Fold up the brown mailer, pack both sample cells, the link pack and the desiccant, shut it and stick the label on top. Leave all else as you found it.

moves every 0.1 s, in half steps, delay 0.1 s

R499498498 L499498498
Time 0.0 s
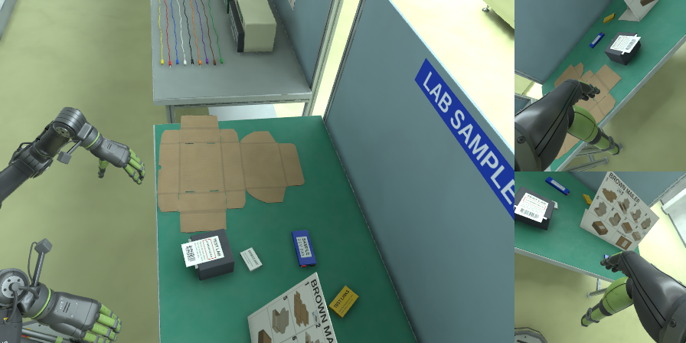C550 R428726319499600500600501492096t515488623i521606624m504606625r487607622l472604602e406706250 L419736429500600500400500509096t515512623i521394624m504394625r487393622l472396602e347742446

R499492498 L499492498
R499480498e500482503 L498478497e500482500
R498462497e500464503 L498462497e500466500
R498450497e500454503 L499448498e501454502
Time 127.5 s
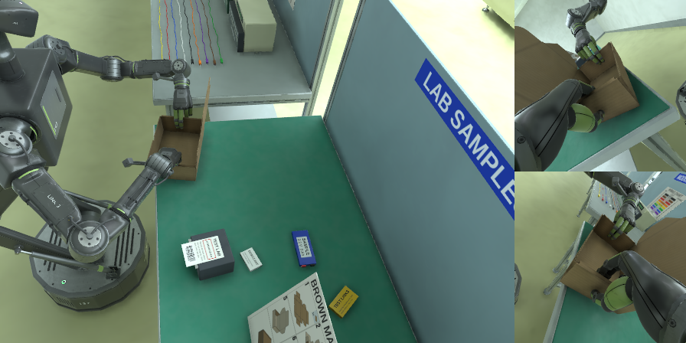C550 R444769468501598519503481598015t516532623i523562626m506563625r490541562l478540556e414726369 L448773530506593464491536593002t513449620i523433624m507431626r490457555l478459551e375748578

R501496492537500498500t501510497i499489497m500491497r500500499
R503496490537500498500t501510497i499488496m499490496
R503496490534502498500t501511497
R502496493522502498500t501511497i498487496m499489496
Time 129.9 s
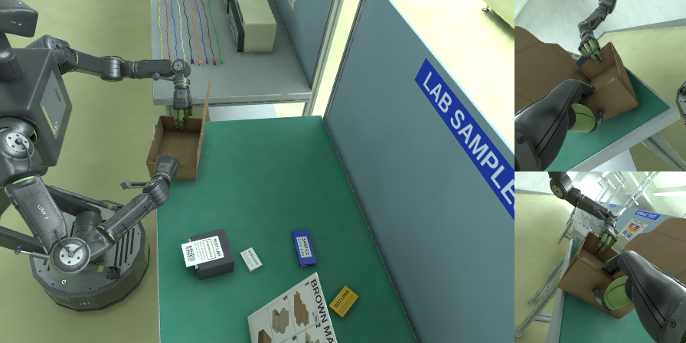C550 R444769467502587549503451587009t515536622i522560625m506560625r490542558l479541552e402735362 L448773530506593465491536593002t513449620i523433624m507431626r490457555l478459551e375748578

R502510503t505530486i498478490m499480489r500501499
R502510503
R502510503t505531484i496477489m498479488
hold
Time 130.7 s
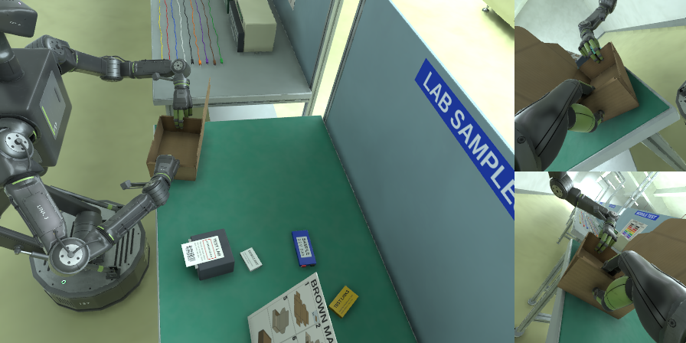C550 R444769467502587550503450587008t515536622i522560625m504560625r490543557l478542551e402735362 L448773530506593465491536593002t513449620i523433624m507431626r490457555l478459551e375748578

hold
L496520501
R502512503 L497510500
R502516503 L499500498t506477485i498516495m499519492
L500496497t502491496i499506499m500508498r500500501
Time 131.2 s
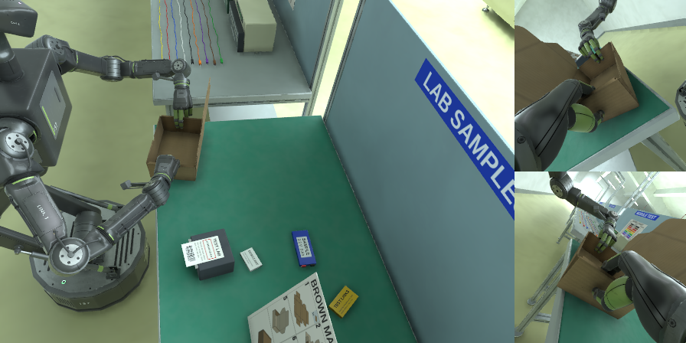C550 R444769467503587550503450587008t516536622i524559625m505560625r489543556l478542551e402735362 L448773530505594465491535593002t513450620i523433624m507431626r490457555l478459551e375748578

Rt504533482i496478490m500480489 L499494496t500501500i500499500m500499500r500500501
L499494496t500502500i500497500m500497500r500499500
L499490493t500504500i500495500m500495500r500499500
L501468492501502502500t501527502i500483500m500485499r500502503l501502502
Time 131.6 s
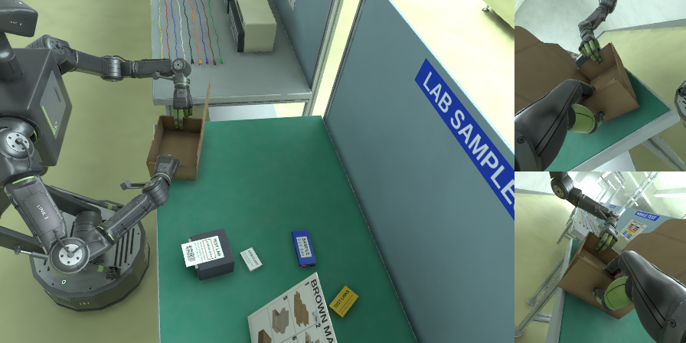C550 R444769467503587550502450587008t515537622i516559625m503560625r490543556l478542551e402735362 L448772530505594465491535593008t512453621i523430624m507429626r490457555l478459551e375748578

R504516505 L500442490506506501500t503538502i500482501r500502507l500502505
L502422486516512500500t502531502i500490500m499494499r499502507l501502505
L502416483525516503500t501511501i500503500m499504500r499500510l500500503
Rt505534482i503478491m502481490 L502428480525504508500t500499501i501508500r500500505l500500502
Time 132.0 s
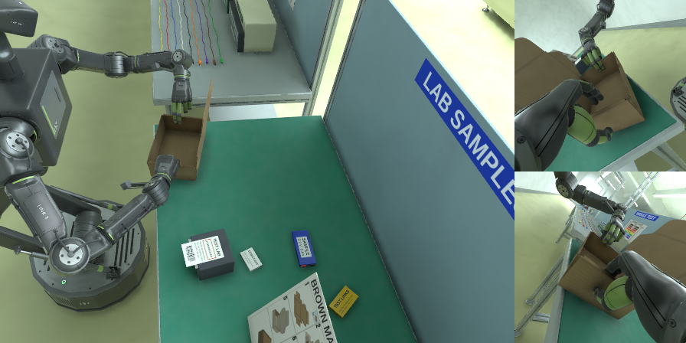C550 R444769467504587550502450587004t515538621i516557624m503557624r489543556l478542551e402736362 L448760528503596472496528596057t515487623i523415625m506417625r490460561l479461556e379744579

L503450475517484512500t500496501i501505501r500500504l500500503e527468504
L502474468511464514500t500495500i500505500m500505500r500500501
L500490464508448517500t500496500i500505500m500505500
L497498461507440518500t500496500i500505500m500505500
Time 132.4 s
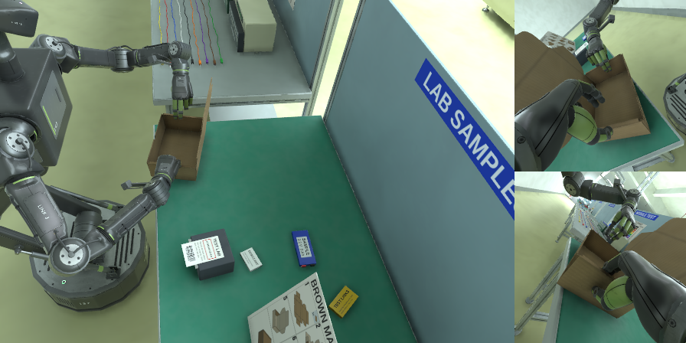C550 R445769467504587549503451587004t518538621i522557625m507557625r489543556l478542551e402735362 L448751522496599485479514597045t515483624i524422625m506423625r490460567l478461559e386737579

L497498461505438516500t500492500i500509500m500505500
L499498460505438516500t500495500i500505500m500505500
L500498462505438516500t500493500i500509500m500509500
L500496462505438516500t500497500i500505500m500505500
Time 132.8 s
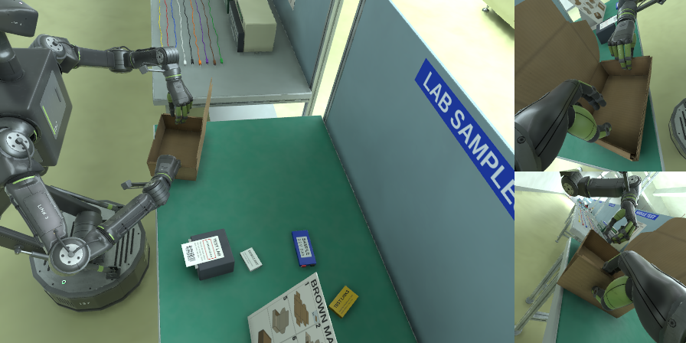C550 R445769467504587549503451587004t518538621i522557625m507557625r489543556l478542551e402735362 L448750514490599487437504577031t515476624i524431625m506430625r490460567l478461559e385738580

L499498460505438516500t500493500i500505500m500505500
L497500461505440516500t500491500i500505500m500505500
L497502461504440517500i500505500m500505500
L493512462495452517500t500496500i500505500m500505500
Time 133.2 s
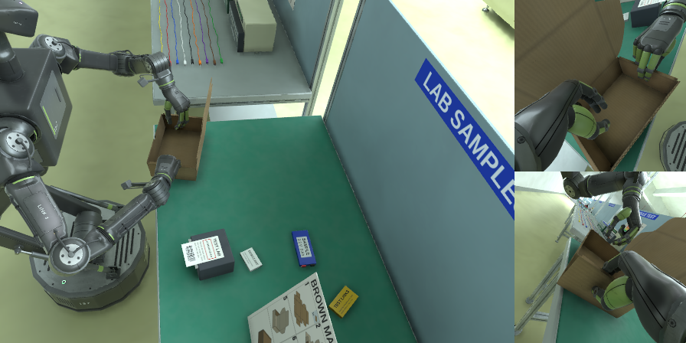C550 R445769467504587549503451587004t518538621i522557625m507557625r489543556l478542551e402735362 L447750506484598485410492542016t515468624i524438626m506437625r490460567l478461559e389739575

L487522462483468514500t500498499i500502499m500502499
L480534462473484511500t501487496i499507498m500507497r500500498l501500499
L477540462468492511500t500497499i499502499m500502499r500500499l501500500
L474546462463494509500t501487496i499507498m500506498r500500498l500500499
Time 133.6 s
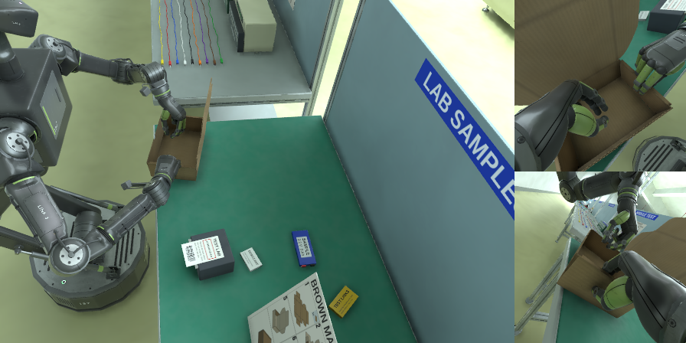C550 R445769467504587549503451587004t518538621i522557625m507557625r489543556l478542551e402735362 L444756496479592468404486524001t515460622i523444624m506443624r490460566l479461559e389745570

L477546462463494509500t502481491i498510496m499509496r500500497l500500498
L482548461472496507500t503479490i498511496m499510495l501500497
L487548462484498502500t500506502i500497501m500497501r500500501l500500502
L493550459493500501500t501499500i500502500m501500501r500499500l500500501
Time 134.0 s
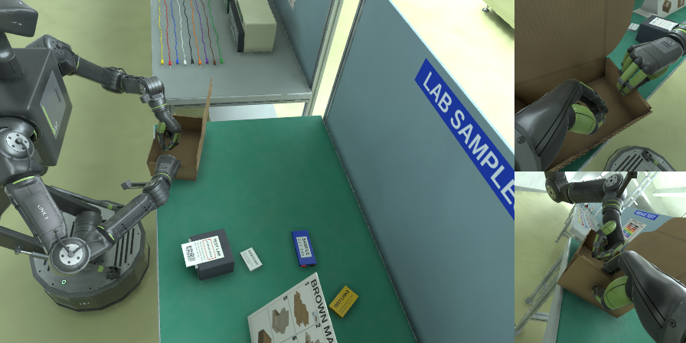C550 R445769467504587549503451587004t518538621i522557625m507557625r489543556l478542551e402735362 L439765487475581447404486524000t515453620i523446624m505448622r490460563l479461556e379755568

L497548461t500510504i501497501m501495503r500500502l500500502
L500532477r500500502l500500501
L499512493
Li500499501
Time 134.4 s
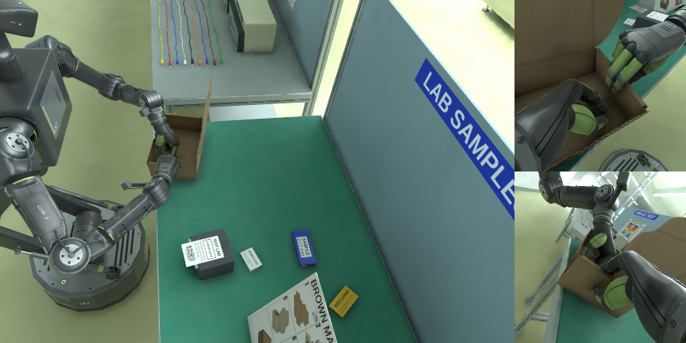C550 R445769467504587549503451587004t518538621i522557625m507557625r489543556l478542551e402735362 L439773480475580446404486524003t515462624i524443625m506443625r490460566l478461559e376759563

hold
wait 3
L501498504
hold
hold
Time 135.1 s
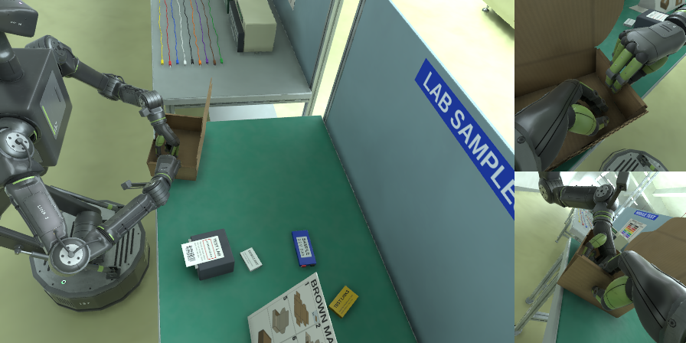C550 R445769467504587549503451587004t518538621i522557625m507557625r489543556l478542551e402735362 L439773481475580446404487524005t515463624i524443626m506443625r490460566l478461559e376759563

hold
R495512507495498504500 L502470524
R496506508491500505500e515486503 L506442549500502500500
R495502509488500504500 L506428562504504499500e519466533
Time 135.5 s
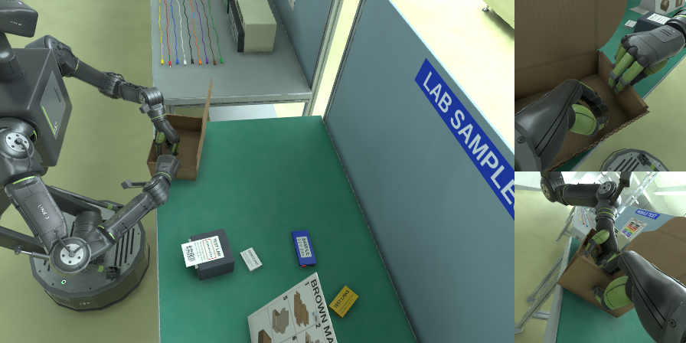C550 R445769467504588547503453588004t518538621i522557625m507557625r489543556l478542551e402735363 L439769484475580446404487524005t515463624i524443626m506443625r490460566l478461559e376758564

R496500508490500503500 L506424562513504497500
R495496507490500503500 L506420562532506492500
R495492507490500503500t502526488i498483493m498485492 L504418566548508487500t500505500i500496500m500496500
R497492505494500502500t500509497i500494498m499495498 L491424572550512486500
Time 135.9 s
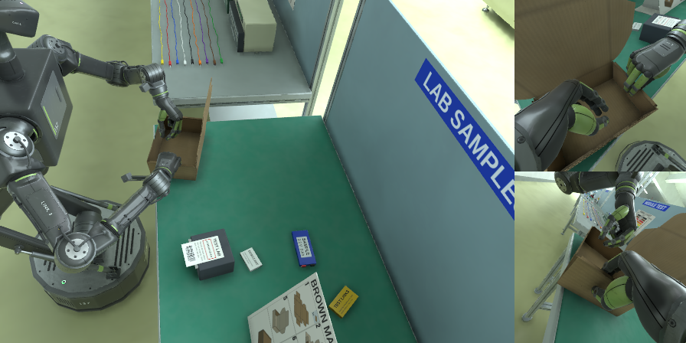C550 R445769468502592539505461592004t518538622i522556625m507557625r489543555l478542551e406731363 L441754498477589461404487526006t515463624i524443626m506443625r490460566l478461559e383749571

Rt500499500i500501500m500501500 L474432580543518483500t500505500i500495500m500495500
Rt500498500i500503500m500503500 L450444591528524483500t500511500i500489500m500489500
Rt500501499i499500499m500500499 L432454601515530483500t500505500i500495500m500495500
Rt500499499i500501499m500501499 L423460605510534484500t500515500i500485500m500486500
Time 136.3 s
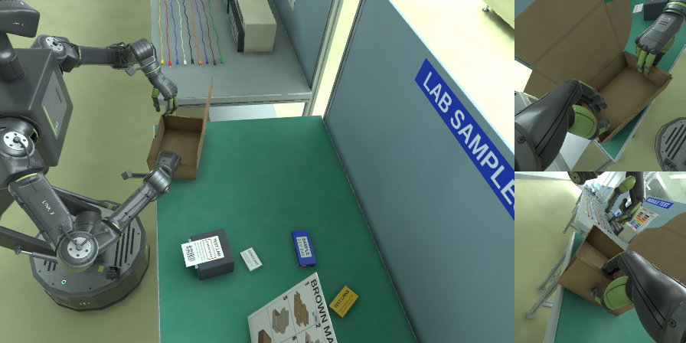C550 R445769468502593537505463593009t518535622i522559625m507559625r489543556l478542551e407730364 L435741517486598488407491536024t515473624i524434626m506433625r490460566l478461559e385735582

R498494501499500498500t499491500i500510500m500510500r500499501l500499501 L423462602510532484500t500504500i500496500m500496500
R500478503493500501500t498481502i501519500m500519500r500500504l501498503 L437468584507526487500t500514500i500486500m500486500e378446559
R500460503486500501500t498484502i501515500m499515500r500499505l501498506 L452474564505522491500t500517500i500483500m500483500e398452538
R500452503483500501500t498491501i501507500m499507500r500499503l501499503 L460478555505520493500e412460524
